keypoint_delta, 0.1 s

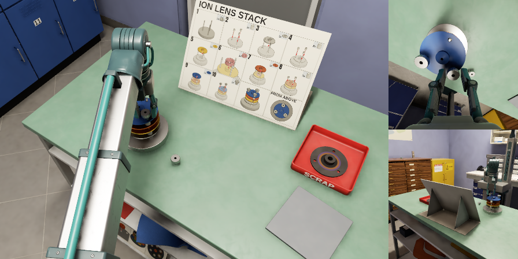R -155 701 622, 0 100 0, 100 0 2, 34. Camera 845, -2 78 62, 100 3 0

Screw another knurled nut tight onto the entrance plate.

R500499500512501467488501533
